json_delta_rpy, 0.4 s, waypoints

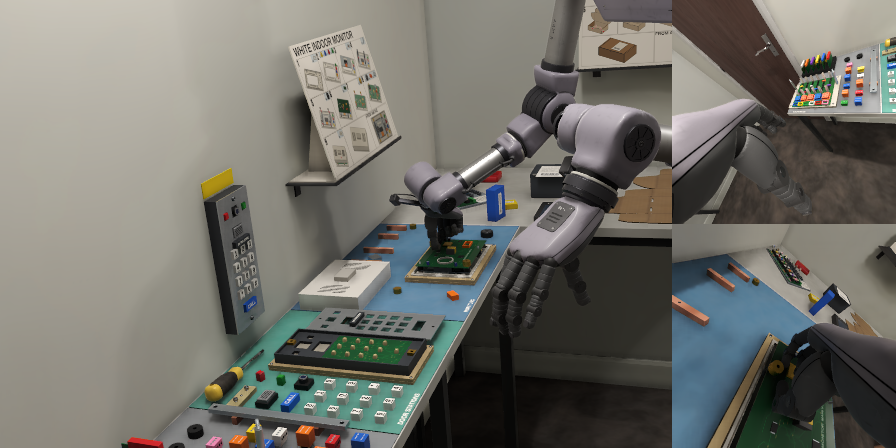R 275 -461 31, 0 1 -100, -74 -67 -1, 8, tips 15 30 108, 22 63 110, 5 44 74, -11 40 66, -27 38 59. L 592 426 283, 0 0 -100, -100 0 0, 96, tips 15 12 123, 26 -105 124, 5 -106 125, -16 -106 122, -40 -102 103. Base. Camera 1113 1197 706, -31 -90 -30, -93 36 -11

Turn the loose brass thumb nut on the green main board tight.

{"right": {"position": {"x": 9.7, "y": -26.4, "z": 1.2}, "rotation": {"roll": -0.1, "pitch": -0.2, "yaw": -0.2}, "grip": 0.08, "thumb": {"thumb_x": 0.2, "thumb_y": -0.3, "thumb_z": -0.2}, "index": {"index_x": -0.4, "index_y": -1.1, "index_z": -0.3}, "middle": {"middle_x": 0.0, "middle_y": 0.0, "middle_z": 0.1}, "ring": {"ring_x": 0.0, "ring_y": 0.0, "ring_z": 0.1}, "little": {"little_x": 0.0, "little_y": 0.0, "little_z": 0.1}}, "left": {"position": {"x": 0.7, "y": -1.7, "z": -0.2}, "rotation": {"roll": -0.1, "pitch": -0.1, "yaw": 0.0}}, "base": {"forward": 0.2, "left": 0.1, "turn_left": 0.0}}
